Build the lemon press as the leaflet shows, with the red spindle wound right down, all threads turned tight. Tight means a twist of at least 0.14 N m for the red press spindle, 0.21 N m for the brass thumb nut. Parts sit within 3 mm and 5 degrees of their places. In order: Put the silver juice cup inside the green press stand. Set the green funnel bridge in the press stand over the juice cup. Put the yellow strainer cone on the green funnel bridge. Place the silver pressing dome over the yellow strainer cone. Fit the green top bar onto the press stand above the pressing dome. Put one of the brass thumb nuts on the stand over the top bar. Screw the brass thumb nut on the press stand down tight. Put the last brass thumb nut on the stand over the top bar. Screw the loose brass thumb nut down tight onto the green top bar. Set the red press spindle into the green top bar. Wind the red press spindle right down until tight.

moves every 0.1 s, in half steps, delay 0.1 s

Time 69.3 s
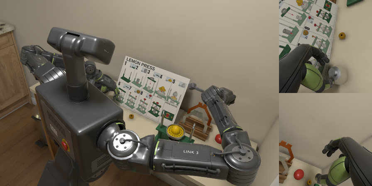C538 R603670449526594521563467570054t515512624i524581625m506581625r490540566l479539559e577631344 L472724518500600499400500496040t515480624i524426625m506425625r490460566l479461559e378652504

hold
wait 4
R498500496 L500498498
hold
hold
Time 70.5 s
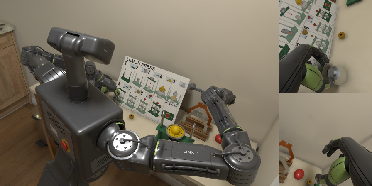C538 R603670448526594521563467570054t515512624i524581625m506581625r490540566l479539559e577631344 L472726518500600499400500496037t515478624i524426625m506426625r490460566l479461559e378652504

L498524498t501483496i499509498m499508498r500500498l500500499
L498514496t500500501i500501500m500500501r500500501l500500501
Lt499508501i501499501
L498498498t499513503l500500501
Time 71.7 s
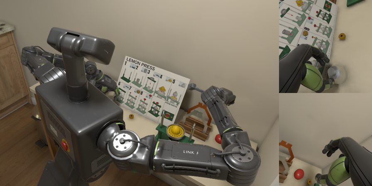C538 R603670448526594521563467570054t515512624i524581625m506581625r490540566l479539559e577631344 L473724518500600499400500496040t515481624i524425625m506426625r490460566l479461559e378653505

hold
hold
L498512498t500496500i500504500m500504500
L498526498t501490499i499505499m500504499r500500499l500500499
L500530496t500497500i500503500m500503500r500500501l501500500
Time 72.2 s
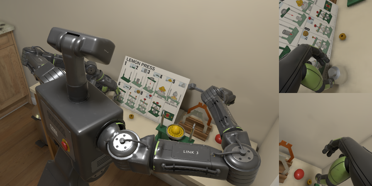C538 R603670448526594521563467570054t515512624i524581625m506581625r490540566l479539559e577631344 L473725518500600499400500496039t515480624i524426625m506427625r490460566l479461559e379654505

L500524498500500500500t501490498i499505499m500505499r500500499l500500499
L500514498t500502500i500499500m500499500r500500501l500500501
Lt500503501i500499501m500499501
Li501498501m500498501
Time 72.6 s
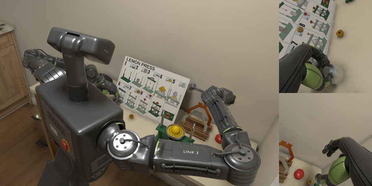C538 R603670448526594521563467570054t515512624i524581625m506581625r490540566l479539559e577631344 L474731518500600499400500496025t516472623i523432625m506431624r490460566l478461559e380657505

hold
Lt500495500i500506500m500505500
Lt500494500
Lt500494500i500506500m500505500
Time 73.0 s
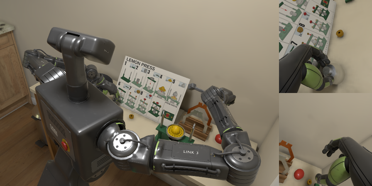C538 R603670448526594521563467570054t515512624i524581625m506581625r490540566l479539559e577631344 L474731518500600499400500496027t515474625i524432626m506432625r490460567l478461560e380657505

Lt500495500i500506500m500501500
Lt500500499i500506500
Li500507499
Lt500493499i499504499m500503499r500500499l501500499
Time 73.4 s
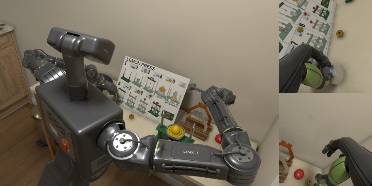C538 R603670448526594521563467570054t515512624i524581625m506581625r490540566l479539559e577631344 L474731518500600499400500496022t515473625i524438626m506433626r490460567l478461560e380657505

Lt501489498i499504498m500505498r500500497l501500498
Ll501500497
Lt501492498i499504498m500503499r500500497
Lt501494499r500500497l500500497
Lt501493498i499506498r500500497
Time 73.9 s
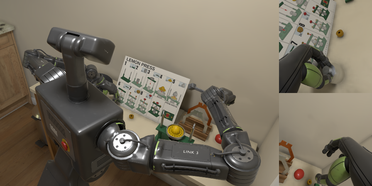C538 R603670448526594521563467570054t515512624i524581625m506581625r490540566l479539559e577631344 L473731518500600499400500496016t515469624i524439625m506437624r490460564l479461557e380657505

Lt501491498m500503499r500500497l500500498
L498494498r500500497l501499498
L498472498502500500500l501499498
L498446498504500497500r500499497l500499498
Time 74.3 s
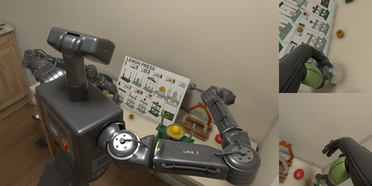C538 R603670448526594521563467570054t515512624i524581625m506581625r490540566l479539559e577631344 L473731518500600499400500496016t515469624i524440625m507437624r490460560l479460554e380657505

L500420496513498491500
L498404496518498488500
L498398498518500488500t501489497i499507498m499504499r499499499l500499499
L500400504515500490500t501488496m499505498
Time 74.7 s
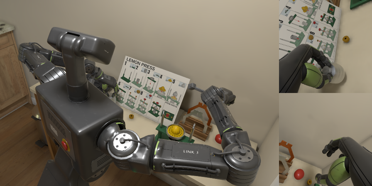C538 R603670448526594521563467570054t515512624i524581625m506581625r490540566l479539559e577631344 L473716518505600507400505495016t515469624i524440625m507437624r490459557l479459552e376645503

L505402509513498491500t502487496i499508498r500499499l500499499
L510404513511498493500t502487496i498509497m500506498r500499499
L521406509509498493500
L534412498505500493500r500499499
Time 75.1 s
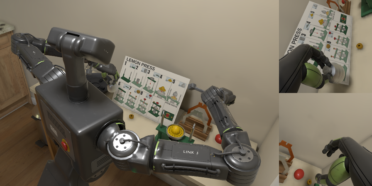C538 R603670448526594521563467570054t515512624i524581625m506581625r490540566l479539559e577631344 L475695521511598517401512495014t515468624i524440625m506438624r490458556l478458551e373634500

L552424484501500492500
L566438474499500494500
L575456463497500494500e593628551
L578470453497500494500
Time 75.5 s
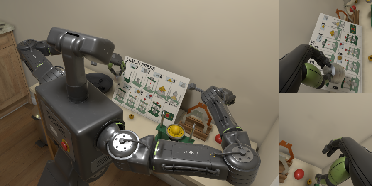C538 R603670448526594521563467570054t515512624i524581625m506581625r490540566l479539559e577631344 L485680518516597519402517495014t515468624i523440625m506438624r490457556l478458551e379649506

L579482445497500496500
R498498496 L578488441495498495500
L574488436495500495500
L572486434495500495500
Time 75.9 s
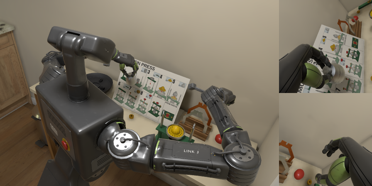C538 R604670448526594521563467570054t515512624i524581625m506581625r490540566l479539559e577630344 L503675508520597516402521494014t515468624i523440625m506438624r490457556l478458551e403666514

L570488434497500496500
L568488434497500494500
L565488429495500493500
L561488427495500495500
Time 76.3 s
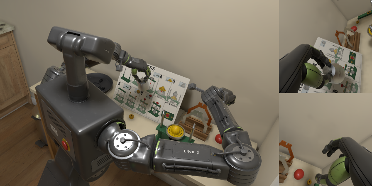C538 R604670448526594521563467570054t515512624i524581625m506581625r490540566l479539559e577630343 L518673494523597513403524493014t515468624i523440625m506438624r490457556l478458551e425672515

L556488422495500495500
L552488420495500493500
L548486417495500493500
L546486417494500497500
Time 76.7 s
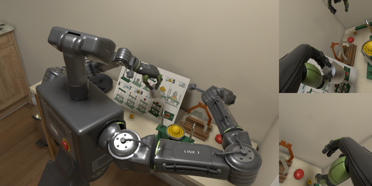C538 R604670448526594521563467570054t515512624i524581625m506581625r490540566l479539559e577630343 L531671478526596509404527492014t514468624i523440625m506438624r490457556l478458551e446674512

L548486421494500499500
L553488424494498503500
L563492429493498507500e588476458
L568502436493500509500e574458467
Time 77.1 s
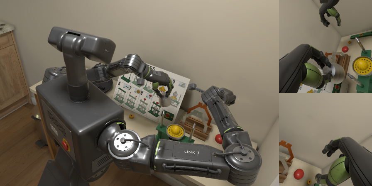C538 R604670448526594521563467570054t515512624i524581625m506581625r490540566l479539559e577630343 L542669460526596505404527490014t514468624i523440625m506438624r490457556l478458551e465672504

L565524445494500513500e561468465
L556542452496500518500e551488458
L540558467497498522500
L526566481497498524500
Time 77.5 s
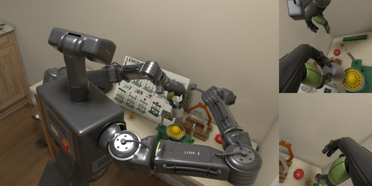C538 R604670448526594521563467570054t515512624i524581625m506581625r490540566l479539559e577631344 L556674448516599501402516489014t514468624i523440625m506438624r490457556l478458551e480666495

L511564491498500520500
L502556496499500512500
L498546500499500506500
L498534500
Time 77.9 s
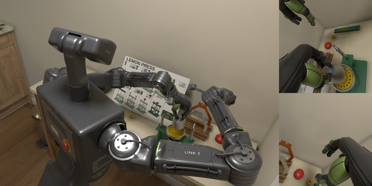C538 R604670448525594521563467570054t515512624i524581625m506581625r490540566l479539559e577631344 L560688445501600500401501488014t514468624i523440625m506438624r490457556l478458551e483670490

L498518502
hold
hold
hold
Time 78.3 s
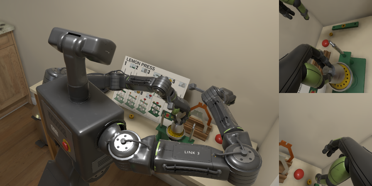C538 R604670448526594521563467570054t515512624i524581625m506581625r490540566l479539559e577631344 L560693445500600500401500488014t514468624i523440625m506438624r490457556l478458551e482673490

hold
hold
L496494502
hold
L496496502
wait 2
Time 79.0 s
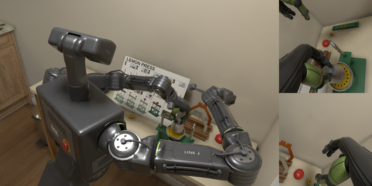C538 R604670448526594521563467570054t515512624i524581625m506581625r490540566l479539559e577631344 L560693445500600500401500488014t514468624i523440625m506438624r490457556l478458551e482672490

L494500499502500500500
L492506497504500500500
L492512497504500500500
L494516499
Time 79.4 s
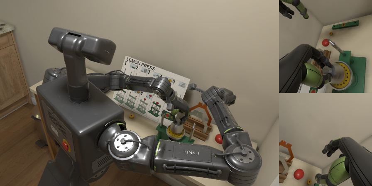C538 R604670448525594521563467570054t515512624i524581625m506581625r490540566l479539559e577631344 L559694445500600502401500488014t514468624i523440625m506438624r490457556l478458551e482673490

L496518502
L498518500
L498510500
hold
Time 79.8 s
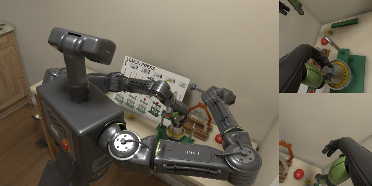C538 R604670448526594521563467570054t515512624i524581625m506581625r490540566l479539559e577631344 L559698445500600502401500488014t514468624i523440625m506438624r490457556l478458551e481675490

Lt503486496i499507498
hold
R498500500t500501500 L496500502t502490497i499506498m500504498
R505510495500508502500t500508500i499496500m500496500r500500499 Lt500497499i499502499m500501499
R514524488500518504500t500503500i500497500m500497500r500499500 Lt500501500i500499500m500499500
R520540482503526504500t501510499i499494500m500495499r500500499l500500499 Lt500503500i500497500m500497500
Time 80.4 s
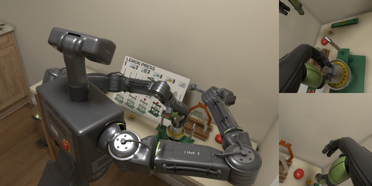C538 R604671448525594521565467569051t515514624i524581625m506581625r490540566l479539559e577631344 L559698445500600502401500488015t515469624i524440625m506438624r490457556l478458551e480675490

R527548477505532505500t500498500i500499500m500499500r500500501l501500500e503516506 L496496500t500505500i500495500m500495500
R531554474507534505500m500501500r500501500e503520506 L496476500500500498500t500509500i500488500m500490501r500500503l501502502
R533554474509536505500l500500501e503522504 L496450500501500494500t500506500i500488500m500494501r500501503l500501503
R531556474510536503500t500498500i500501500m500501500 L494436503502500482500i500494500r500502507l500502506
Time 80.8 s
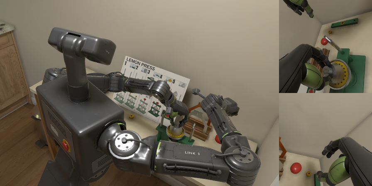C538 R610681443526595519579468552045t515517624i523577625m506578625r490540566l479539559e577635344 L559697445500600502401500488027t515474624i524434625m506432624r490457556l478459551e481674490

R531556474508536503500 L487434509501502472500r500501503l500500504
R529554475507536505500r500499500 L475426527502504466500r500500502l500500502e463490542
R531554476509536505500 L464420546502504466500i500501500r500500502l500500502e452486551
R531554476510536503500 L454430567503504474500e439488555
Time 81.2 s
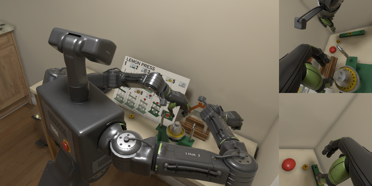C538 R618694437528595517591469526048t515515624i523578625m506579625r490541566l478539560e578640347 L557683447518598503402518490034t514478624i524428625m506429625r490459561l478460557e477672495

R531556474508536503500 L446448578506504485500e429490556
R531552474507536505500 L445464588507502495500r500500502l501500501e423488553
R532552472509536505500 L443476592508502501500e420486549
R531554474509536505500 L442484594508502503500r500500502e414486544
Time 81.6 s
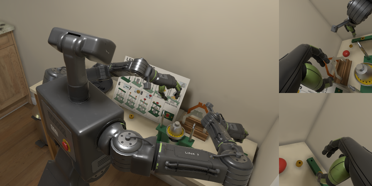C538 R625706431529594516596471499048t515515624i523578625m506579625r490540566l478539560e579646350 L548671464531595506405531493034t514478624i524429625m506429625r490459564l478460558e462669507

R531554474509536505500 L441484594507502505500r500501501l500501501
R531552476509534507500 L441484594507500505500
R531552476509534511500 L441484594507500505500
R529550477508532517500 L442484594507500505500
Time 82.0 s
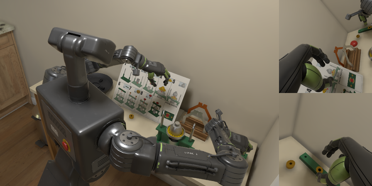C538 R633718426529595515593476472048t515515624i523578625m506579625r490540566l478539560e579652355 L536668484528595511404529496034t514478624i524429625m506429625r490460566l479461559e444666516

R527548477508530521500e500518536 L442484596507500505500
R524546481505526523500 L442484594507500507500
R522540484506522521500 L442484594509500507500
R513534490506518517500 L443484590507500507500
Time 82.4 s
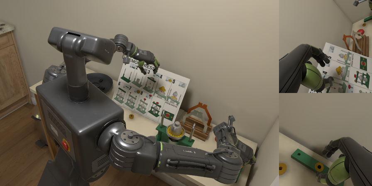C538 R639729421518597515587491451048t515515624i523578625m506579625r490540566l478539560e578657361 L524665505525596517403525497034t514478624i524429625m506429625r490460566l478461560e426662519

R505526493505512511500 L446484584505500505500
R500514496 L458488565506500501500
L470492545
L483496522
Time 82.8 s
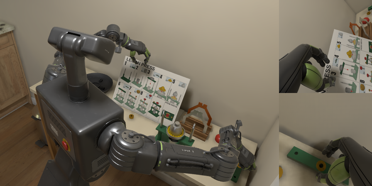C538 R641736420511598516582500443048t515515624i523578625m506579625r490540566l478539560e578660365 L514662523522595521403523499034t514478624i524429625m506429625r490460566l478461560e414658519

R498498498 L495496505
hold
hold
L498498498
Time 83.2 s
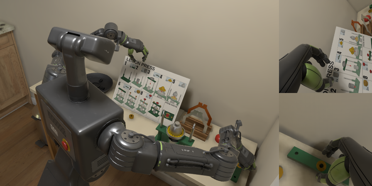C538 R641736420511598516582500443048t515515624i523578625m506579625r490540566l478539560e578660365 L512661526522595522403523499034t514478624i524429625m506429625r490460566l478461560e412658518

hold
hold
R498496500 L498500496
hold
hold
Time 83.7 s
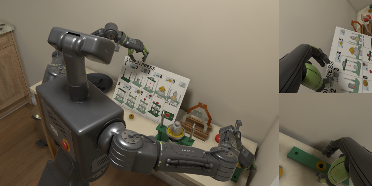C538 R641736420511598516582500443048t515515624i523578625m506579625r490540566l478539560e578660365 L512662526522595522403523499034t514478624i524429625m506429625r490460566l478461560e412658518

hold
R498510498t500504500i500498500m500499500
R496522498t501513498i500494499m500494499r500501498l501500498
R496528500t500506500i500497500m500498500r500501500l501500500
R496522500500502500500t501514498i499492499m500492499r500501498l500500498
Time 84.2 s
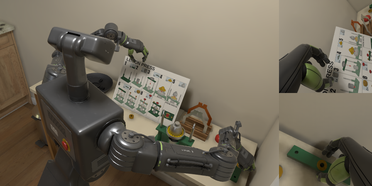C538 R640738420511598516582500443042t515520624i523576625m506577625r490540566l479539559e577661365 L512662526522595522403523499034t514478624i524429625m506429625r490460566l478461560e412658518

R498512500t499494501i500501501m500501501r500500501l500500501
R498502498
Rt499491501
Rt500496500m500504501
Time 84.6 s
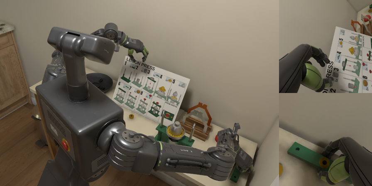C538 R640741420511598516582500442037t515521624i523574626m506572624r490540566l479539559e577663367 L512662526522595522403523499034t514478624i524429625m506429625r490460566l478461560e412658518

Rt500506500i500494500m500497501
Rt501506500
Rt500506500i500493500m500497501
Rt500505500i500493499m500496500
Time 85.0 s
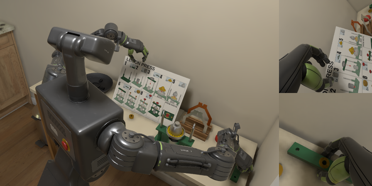C538 R640741420512598516582500442034t515522624i523570626m507571625r490540566l479539560e577663367 L512662526522595522403523499034t514478624i524429625m506429625r490460566l478461560e412658518

Rt500504500i500498499m500495500
Rt500499500
Rt500502499i500497499m499500500
Rt501512498i499492499m499497499r500500499l500500499
Rt502522494i499488497m499492497r500500497l500500497
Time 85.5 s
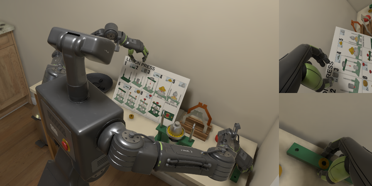C538 R641741420512598516582500442029t515524624i524568625m506569625r490540566l479539560e577663367 L512662526522595522403523499034t514478624i524429625m506429625r490460566l478461560e412658518

Rt503527492i498485496m500489496l501500497
Rt502525492m500489496r500500497
Rm500489496r500500497l501501498
Ri498485496l500500498
Rr500500497l500500498
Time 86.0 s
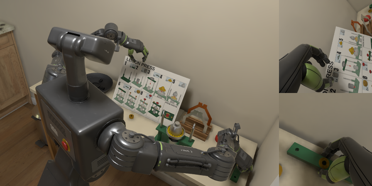C538 R640741420512598516581500442026t515526624i524567626m507568624r490540562l479540556e577663367 L512662526522595522403523499034t514478624i524429625m506429625r490460566l478461560e412658518

Rr500500497l500500498
R498498500500498500500
R500478500500494498500r500501497l500501498
R502454502498490496500
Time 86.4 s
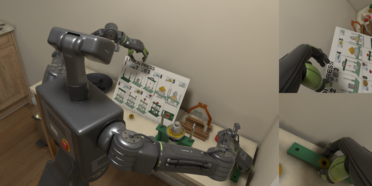C538 R640741420512598516582500443026t515526624i524567626m507568625r490540559l479540553e577663367 L512662526522595522403523499034t514478624i524429625m506429625r490460566l478461560e412658518

R507426507498486486500e509464479
R505410511497478477500t504525492r499501499l500501499e511458475
R496408514495472477500e508460469
R486412518494470479500e505466472
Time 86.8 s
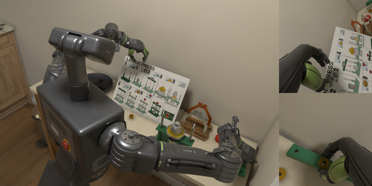C538 R642727422520597516588489454026t514526624i524567626m507568625r490542557l478541552e578657361 L512662526522595522403523499034t514478624i524429625m506429625r490460566l478461560e412658518

R477418523492468481500r500502499e503470476
R469422524492468485500e501470474
R459430525491466491500e501472476
R450434528491464493500e500470480
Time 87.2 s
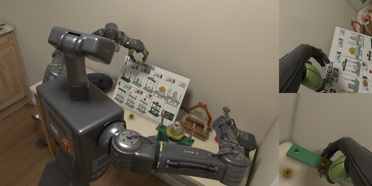C538 R637711427528595516594476477026t514526624i524567626m507568625r490543556l478542551e579650355 L512662526522595522403523499034t514478624i524429625m506429625r490460566l478461560e412658518

R444438530491464495500e500470484
R442440531492464497500
R438442529492462499500
R436442531492462499500
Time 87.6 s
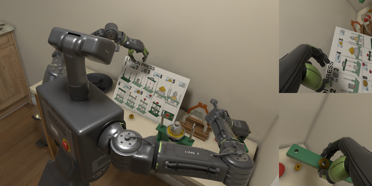C538 R626699433527595517596472505026t514526624i524567626m507568625r490543556l478542551e579644350 L512662526522595522403523499034t514478624i524429625m506429625r490460566l478461560e412658518

R434442528492464497500
R432442528494464497500t505526491m499489496
R428444526494462499500e497474494
R426444525494462499500e497470496
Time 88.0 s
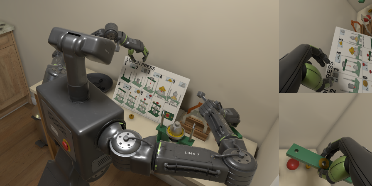C538 R612688440523596519590472532026t515526624i524567626m507568625r490543556l478542551e578639347 L512662526522595522403523499034t514478624i524429625m506429625r490460566l478461560e412658518

R421450523494464501500e496472498
R415456520493464507500 Le502498500
R411464518495464511500
R410468513494466513500
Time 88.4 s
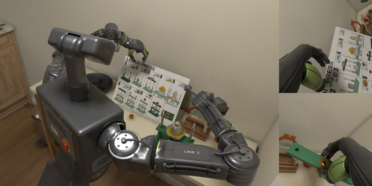C538 R595679445515597519579477557026t516526624i524567626m506567625r490543556l478542551e577633345 L512662526522595522403523499034t514478624i524429625m506429625r490460566l478461560e412658519

R410480507494470517500
R411482505494472519500
R415490502494476519500
R422498497496478520500
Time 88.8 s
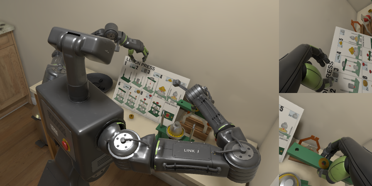C538 R575676447498599516567489574026t516526624i524567626m506567625r490543556l478542551e577630346 L512662526522595522403523499034t514478624i524429625m506429625r490460566l478461560e412658518

R434508494496482520500t502525491i498485495
R447516492494484515500
R463520492497488512500
R479522493499490508500
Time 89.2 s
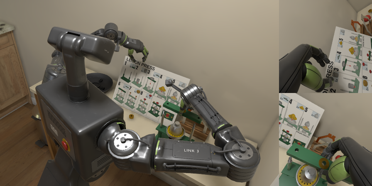C538 R562679446485598512557499582026t515526624i524567626m506567625r490543556l478542551e577631347 L512662526522595522403523499034t514478624i524429625m506429625r490460566l478461560e412658518

R491514495
hold
hold
hold
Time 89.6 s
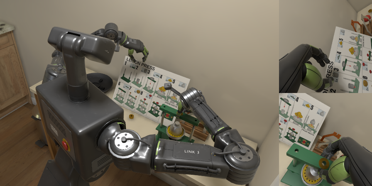C538 R560682446482598511554501584026t514526624i524567626m506567625r490543556l478542551e577633346 L512662526522595522403523499034t514478624i524429625m506429625r490460566l478461560e412658518

R500504498498502498500
R500512498498504498500
R498518498
R498518498e502506502
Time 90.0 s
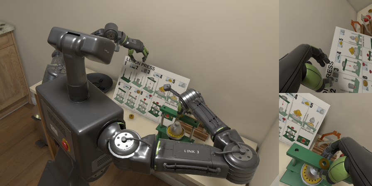C538 R560685446483598510556501583026t514526624i524567626m506567625r490543556l478542551e578633347 L512662526522595522403523499034t514478624i524429625m506429625r490460566l478461560e412658518

R498520498e502506502
R498518498e499504506
hold
R498496498
